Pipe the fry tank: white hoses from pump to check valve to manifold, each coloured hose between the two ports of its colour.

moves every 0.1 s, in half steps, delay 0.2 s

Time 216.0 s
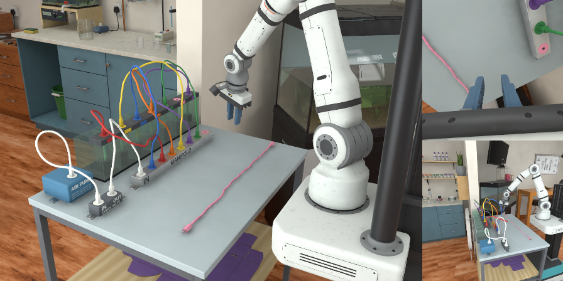C524 R529635593504596529434481572026e579511511

R572520519524486467500
R574530523524488467500
R577540529526488467500
R578548536526486469500
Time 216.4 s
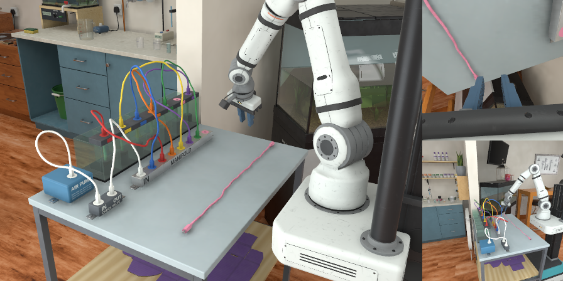C524 R541638596521587544423486563026e577512514

R576552539526486469500
R568552538524486471500
R558550535521488472500
R545544530515492480500
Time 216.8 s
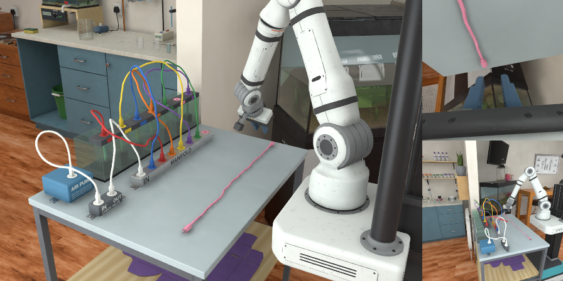C524 R555648602533573559416495554026e571519526

R534536522509494489500
R523520513
hold
hold
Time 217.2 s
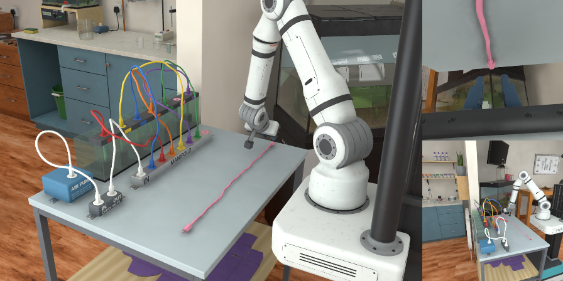C524 R562657607537564567413500549026e567526536

hold
hold
R511512509
R512524516502502498500
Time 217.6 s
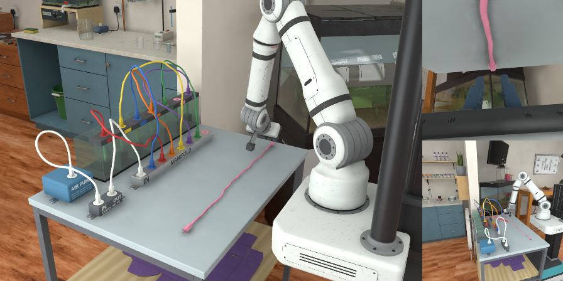C524 R562657607537564567413500548026e567526536

R516530518
R516528518
R516524514
R515520512
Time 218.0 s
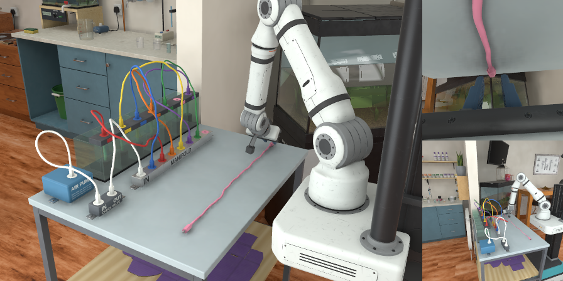C524 R563662610538564567413501549026e565531541

hold
hold
R510500501
R510502501502500500474
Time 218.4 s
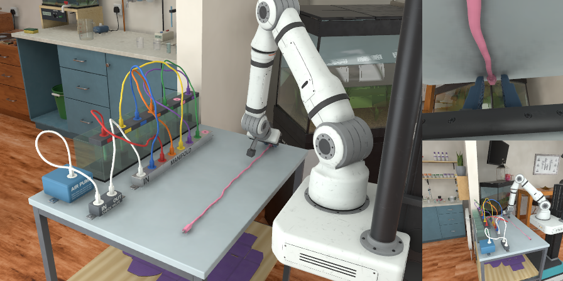C524 R564664611538564567413500549026e565533543

hold
hold
hold
hold
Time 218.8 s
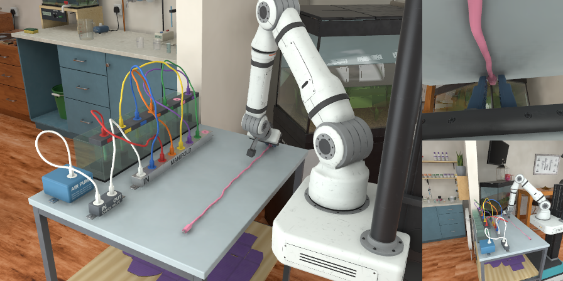C524 R564665611538564567413500549014e565533543

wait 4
R510500503
hold
hold
hold
R504476502500502504500
R498450504497506510500
R487428505496514520500
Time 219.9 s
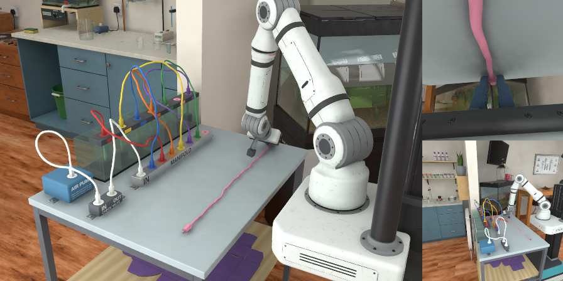C524 R564663611538565566413500550014e566532542

R475424507493518527500
R461420509490520533500
R452416510490520535500
R444420511490520535500
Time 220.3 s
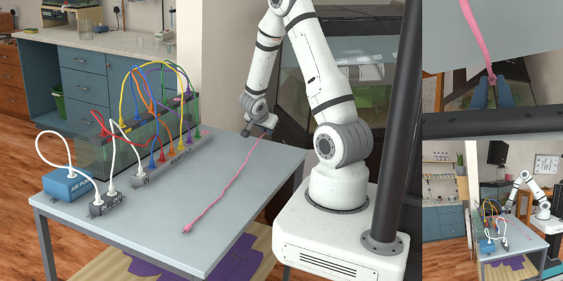C524 R557648612533574558421489560014e573520529

R442426513488520533500
R440438513486520533500
R439446509484522532500
R435456508484522532500
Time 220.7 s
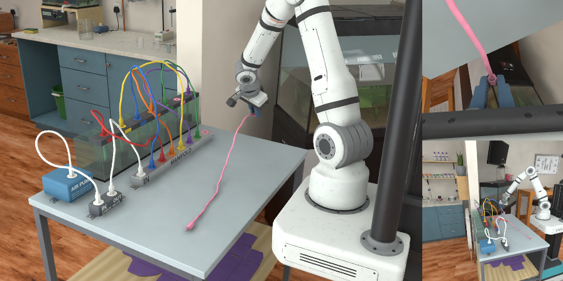C524 R544633614521585548434476571014e578514519

R433464506482520532500
R433474506482520532500
R433478504482520532500
R433480504480520532500
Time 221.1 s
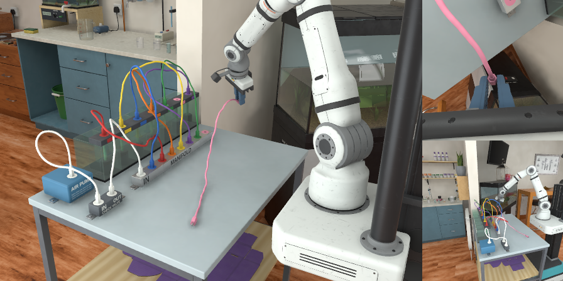C524 R529623618507593537451471582014e578514519

R433482502480520532500
R436486500478520532500
R438488497478522532500
R440492497478522530500
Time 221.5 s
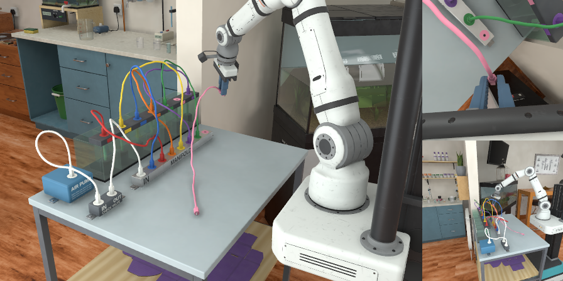C524 R512616622490595528471470591014e575516523

R442500495478520530500
R446510496476520529500
R448520496476520529500
R454534496475522527500
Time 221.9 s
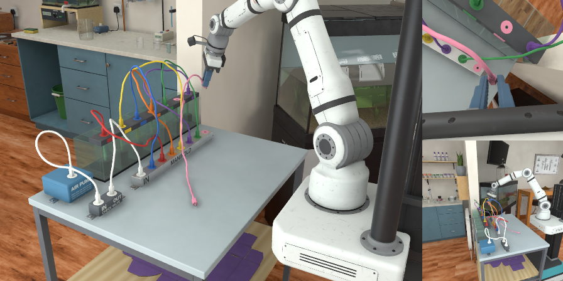C524 R496611626472594521491476597014e572520529

R456544495475522527500
R465556492475520527500
R473564489475520527500
R484572484473520523500
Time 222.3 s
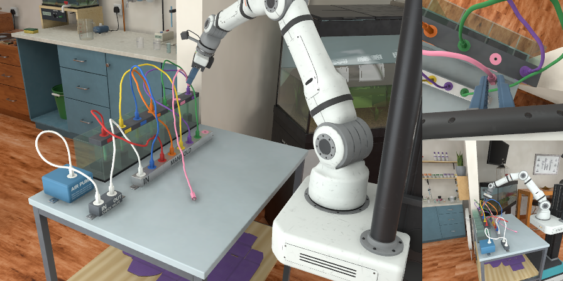C524 R482613632454587516510487599014e568527537

R495578477475518521500
R506582470478512513500
R514580463481508508500
R521568460
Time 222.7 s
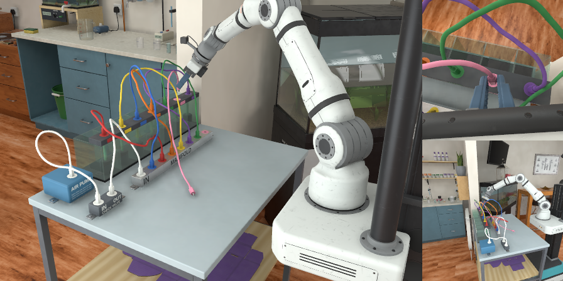C524 R475620636441579515523498597014e565532543

hold
hold
hold
hold
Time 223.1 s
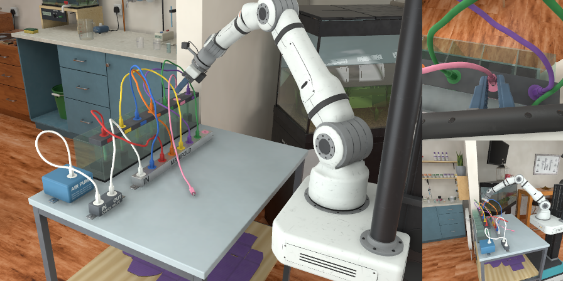C524 R474622636439578515525501597014e565534544

hold
R528546455
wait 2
R530546455
hold
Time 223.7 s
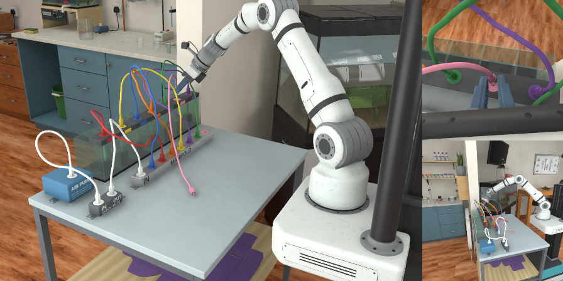C524 R473623636439578515525501597014e565534544

hold
R530548455
R532552455488498497500
R532556455488496499500
R529558457
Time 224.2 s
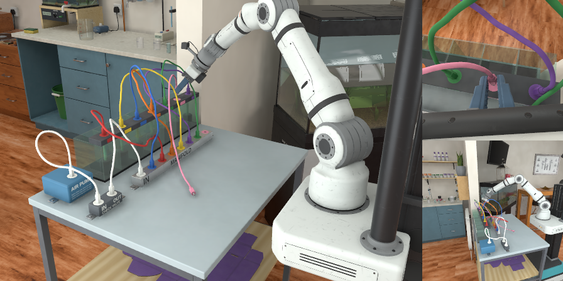C524 R474623636439578516525501597014e565533544

R529560457
R527558457
R527558457
R527560459
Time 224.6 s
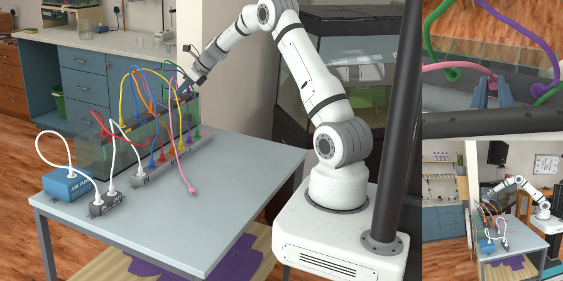C524 R474625636438577515525501597014e565534545

R529562457
R530562455491496493500
R530568455
R530570455
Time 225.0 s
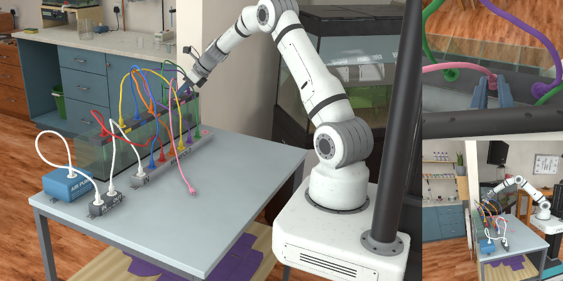C524 R474627636437576516526501597014e564535545

R530570455
R528566455
R530562455
hold
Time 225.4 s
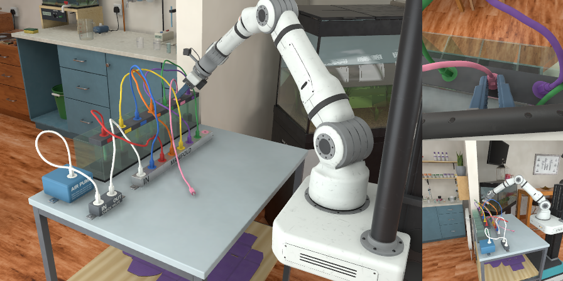C524 R474628636437576516526501596014e564535546

hold
R530558455
R530554455489492491512
R530552455
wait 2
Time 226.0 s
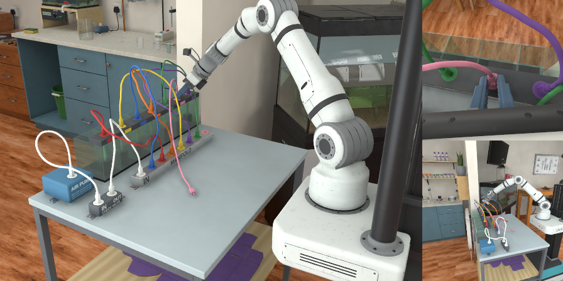C524 R474628636437576516525501597014e564535546

hold
hold
hold
hold
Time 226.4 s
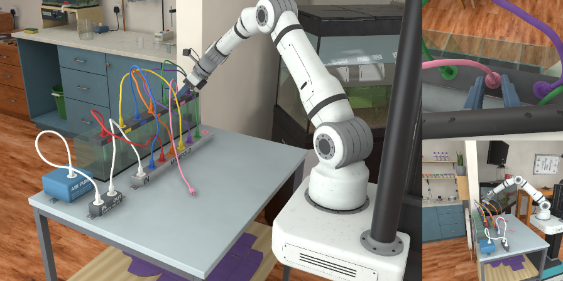C524 R474629636438577515525501597026e564535546

R542528455489500495500
R558506451485502492503
R572486440476508483500
R577484433469512474500
R573488426465516470500
R570492420463518469500
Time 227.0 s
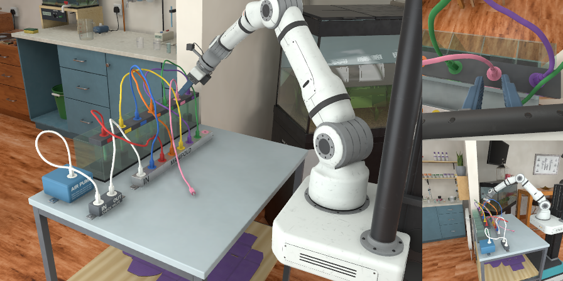C524 R481621633442581513529505596029e568529540

R567500413463518469500
R562508407463518469500
R557520398463518469500
R549528391465518470500
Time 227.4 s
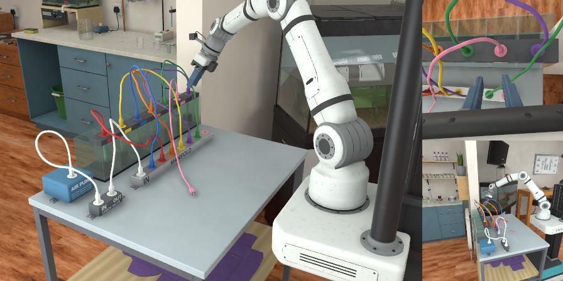C524 R489613624458591505543515589029e571524534

R546538385465518470500
R542544382465518470500
R539550378463518469500
R537552376465518470500
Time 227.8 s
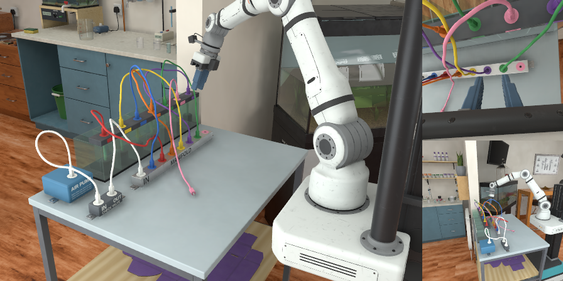C524 R494614609474596493557521579029e570521529

R537552374465518470500
R537552374465520470500
R537552374465520470500
R535552373465518470500
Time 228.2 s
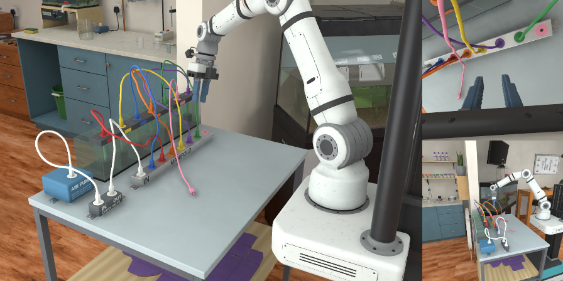C524 R496621591489597478571523567029e566521526

R536554371465518470500
R534556371466518468500
R530562369466518468500
R526564368468518468500
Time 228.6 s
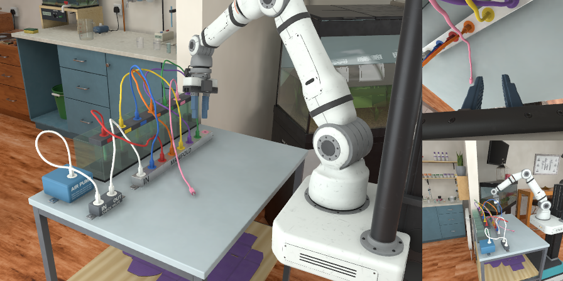C524 R497629572502592461583521552029e562522525

R524570370468520468500
R522572372467520470500
R519574377465520470500
R516570383468518468500
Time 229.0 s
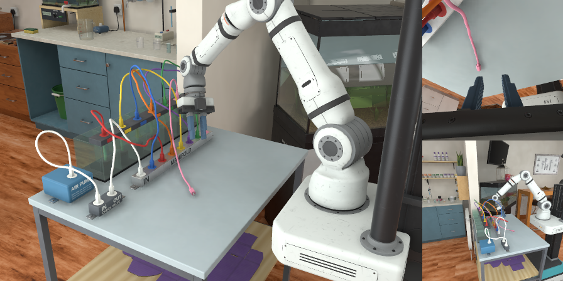C524 R495639551511583445592513538029e553527525

R519566395469518470500
R521558408473516473500
R525548426478512479500
R527540441486506486500
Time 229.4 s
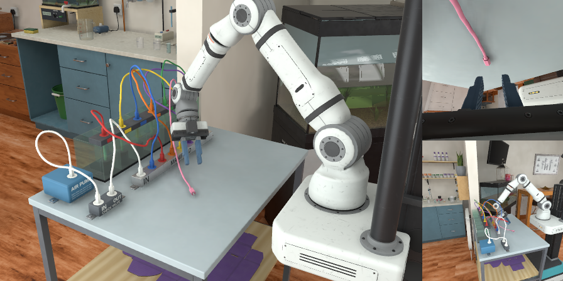C524 R493651534515570430597503524029e543536528

R531526457
R534514468493502491500
hold
hold
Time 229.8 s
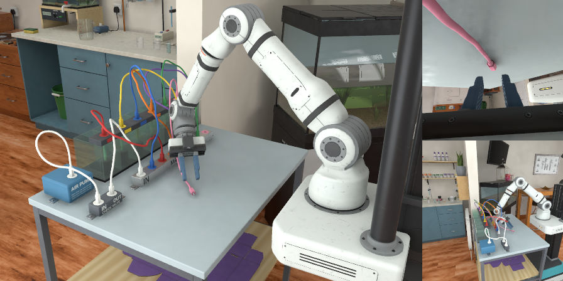C524 R492657528516565426598499521029e540539529

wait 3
R533506476
hold
R533506476
hold
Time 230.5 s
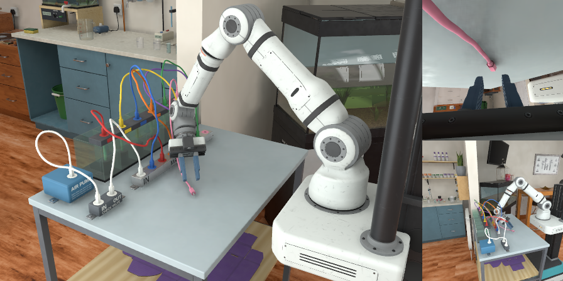C524 R492657528516565426598499520029e540539529

hold
R532516468493502493500
R533526462493502495500
R533534458
R533532458
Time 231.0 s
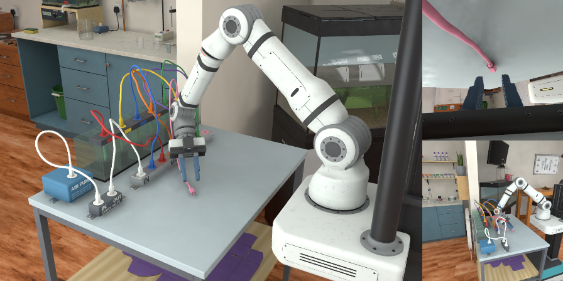C524 R492659527515565425598500520029e539540529

R533528462
R532522466
hold
R531508474
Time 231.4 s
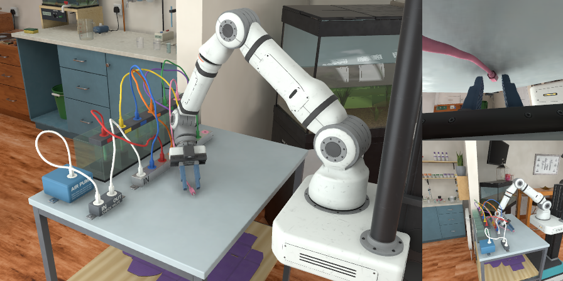C524 R492664524515564425598500520029e537542530

hold
R531506476493500495471
hold
R531504476495502493500
hold
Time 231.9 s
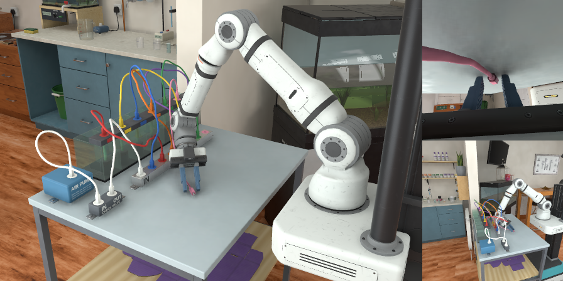C524 R492664524515564425598501520019e536543530

hold
hold
hold
hold
R534486482500498498500
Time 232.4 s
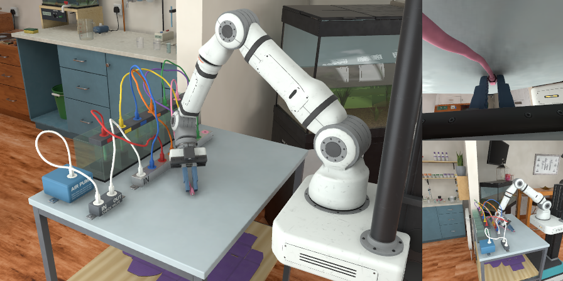C524 R492664524515565425598500519014e537542530

R536468488506494503500
R540452501515492510500
R543450511520490515500
R549448526524488517500
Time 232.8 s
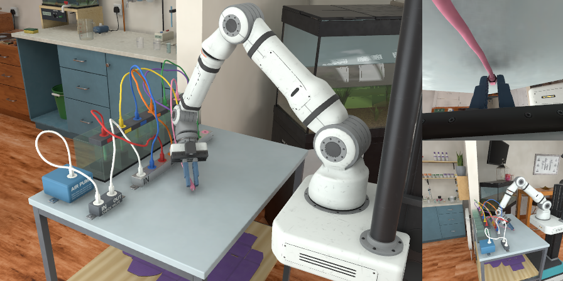C524 R493658526513571431597505523014e542535526

R552446537526488517500
R553446549526488517500
R550448554526488517500
R549458562526486517500
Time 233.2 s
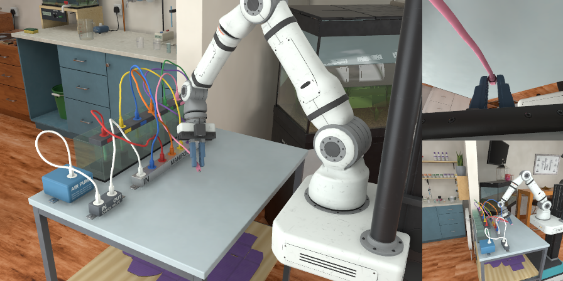C524 R498646538505585448593514533014e557522519

R544468570528486517500
R539478575528486517500
R537486579528488519500
R532494582528488519500
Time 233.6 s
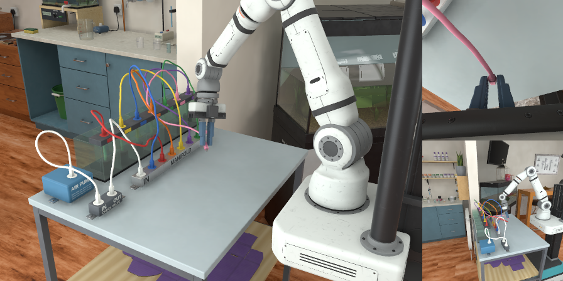C524 R503637554496595468587519545014e568515514

R530498586528486519500
R526502588530486518500
R524504587530486520500
R520506587530486520500
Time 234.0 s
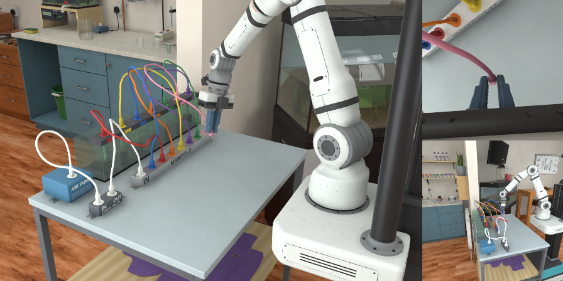C524 R507635574484598488579520558014e574514515

R518506587530484520500
R512508588532484520500
R507508590532482520500
R499514591534476520500
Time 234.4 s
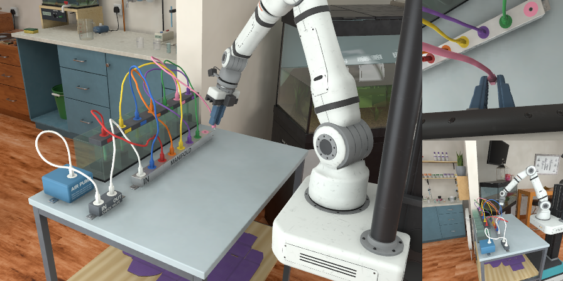C524 R509636593471595507570517570014e577515520

R489518593534474520500
R477524592534474520500
R474532581534474518500
R479542560530474516500
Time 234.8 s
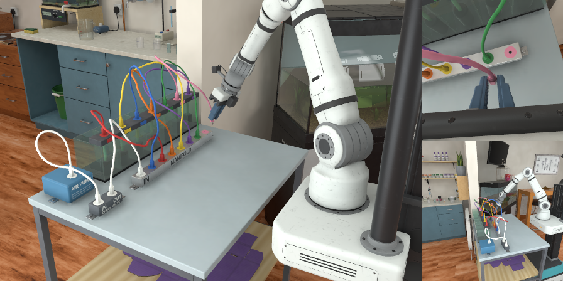C524 R506639612457587522559509580014e575520530

R487546541527476513500
R493546521521480509500
R499542508516486504500
R502528498
